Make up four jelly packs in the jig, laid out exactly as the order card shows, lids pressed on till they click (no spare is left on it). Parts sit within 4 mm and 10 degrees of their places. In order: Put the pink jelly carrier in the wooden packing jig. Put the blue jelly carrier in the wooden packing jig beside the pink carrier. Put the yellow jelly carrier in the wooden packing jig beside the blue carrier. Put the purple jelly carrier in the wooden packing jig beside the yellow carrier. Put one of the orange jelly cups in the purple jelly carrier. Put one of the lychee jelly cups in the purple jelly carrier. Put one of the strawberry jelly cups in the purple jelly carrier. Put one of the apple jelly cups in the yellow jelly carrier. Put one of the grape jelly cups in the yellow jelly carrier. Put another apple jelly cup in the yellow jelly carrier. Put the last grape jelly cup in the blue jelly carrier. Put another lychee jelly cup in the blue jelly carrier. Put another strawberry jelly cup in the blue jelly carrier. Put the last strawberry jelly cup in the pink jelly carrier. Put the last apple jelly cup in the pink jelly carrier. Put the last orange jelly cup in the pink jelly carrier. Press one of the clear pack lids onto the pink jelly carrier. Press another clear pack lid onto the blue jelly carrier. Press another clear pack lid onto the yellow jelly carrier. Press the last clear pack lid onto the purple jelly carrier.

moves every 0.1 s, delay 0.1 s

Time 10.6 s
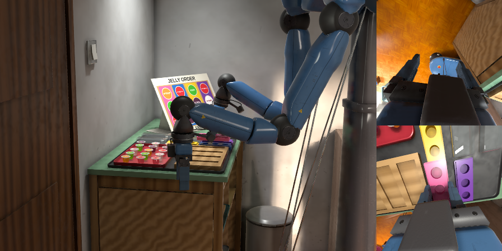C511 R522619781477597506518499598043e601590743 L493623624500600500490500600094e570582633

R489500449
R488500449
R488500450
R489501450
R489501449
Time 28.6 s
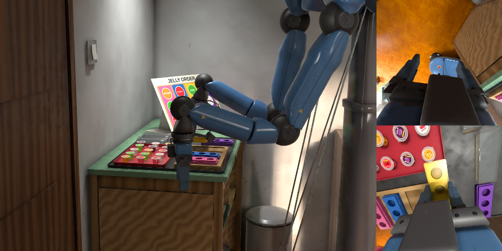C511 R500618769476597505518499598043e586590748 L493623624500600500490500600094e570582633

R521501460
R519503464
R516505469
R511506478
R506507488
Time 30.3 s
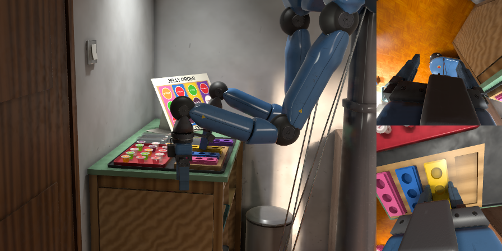C511 R512624745476597504518500598043e602590745 L492623624500600500490500600094e570582633

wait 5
R500500500500500500511
hold
hold
hold
hold
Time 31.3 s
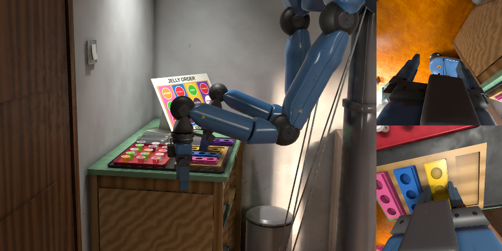C511 R512625745476597504518500598043e603590745 L492623624500600500490500600094e570582633

hold
hold
hold
R500494500
R501488503
R506485520
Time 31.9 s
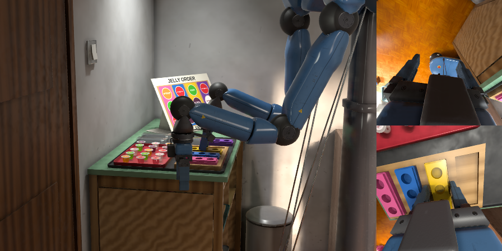C511 R512623745476597504518500598054e602590745 L492623624500600500490500600094e570582633

R510486538
R513491548
R514497551
R514500552
R514500553
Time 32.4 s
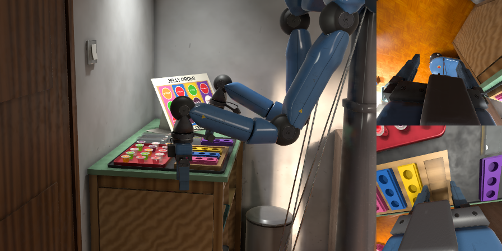C511 R518618768476597504518501598054e604590743 L493623624500600500490500600094e570582633

R514500553
R514501552
R513503549
R512507543
R508510530
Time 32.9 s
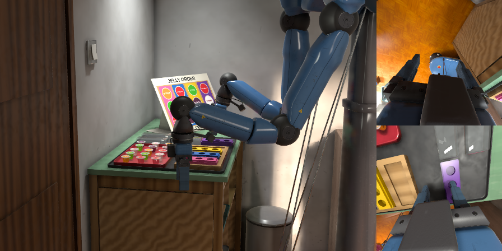C511 R526619796476597504518501598054e598590745 L492623624500600500490500600094e570582633

R504510517
R502506507
hold
hold
hold
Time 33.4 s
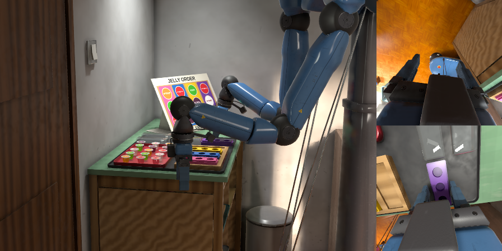C511 R528623802476597504518500598054e596590746 L492623624500600500490500600094e570582633

hold
R500505501
R500510501500500500495
R500513500
R500513500
R501508499
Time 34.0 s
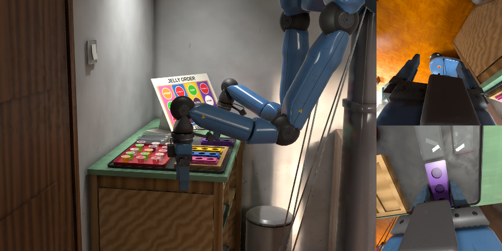C511 R528627802476597504518500598054e597590746 L492623624500600500490500600094e570582633

hold
R500500500
R500499500500500500460
R500499500500500500460
R500500500500500500490
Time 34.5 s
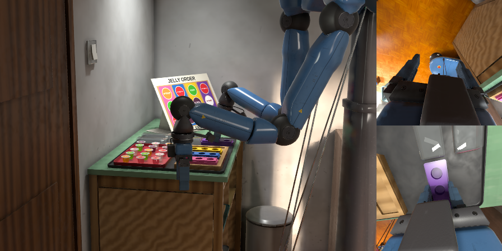C511 R528629802476597504518500598043e597590745 L493623624500600500490500600094e570582633

R500500500500500500490
R500500500500500500490
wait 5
R500483500
R499469497
R495475482
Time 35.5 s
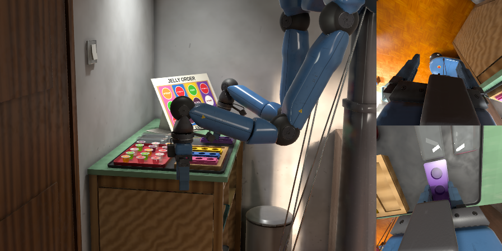C511 R528624802476597505518500598043e597590746 L492623624500600500490500600094e570582633

R489488466
R486496458
R486499457
R486499456
R487500457
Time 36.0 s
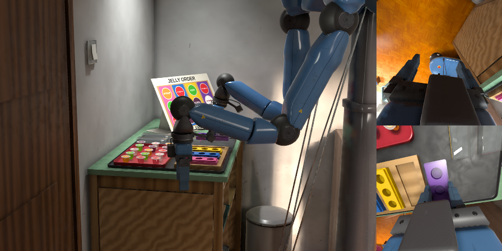C511 R521619782477597505518499598043e600590744 L492623624500600500490500600094e570582633

R488502461
R489503467
R492504476
R496505486
R498503494
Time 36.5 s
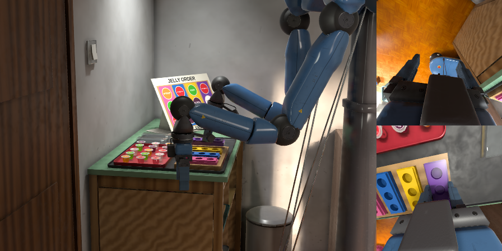C511 R515620765477597505518499598043e602590744 L492623624500600500490500600094e570582633

hold
R500500500
hold
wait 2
R501503500
R501506500
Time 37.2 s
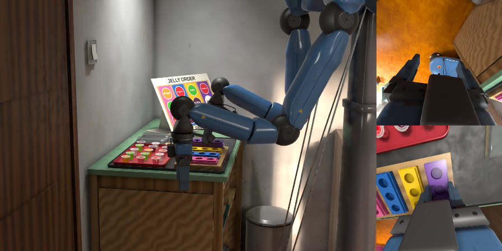C511 R515621764476597504518500598043e602590744 L492623624500600500490500600094e570582633

R501506500
R500505500
R500505500
R500504500
R500502500
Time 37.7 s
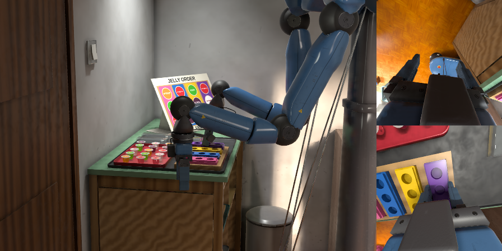C511 R515624764477597504518500598043e604590744 L492623624500600500490500600094e570582633

hold
R500500500
hold
hold
R500500500500500500511
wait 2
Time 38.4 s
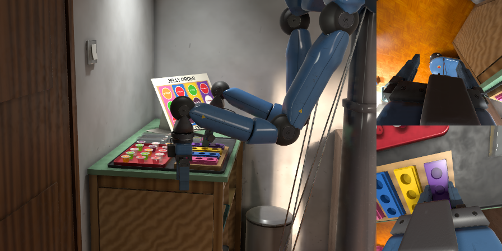C511 R515625764476597504518500598043e604590744 L493623624500600500490500600094e570582633

hold
hold
hold
R500493500
R498487501500500500492
R484486503
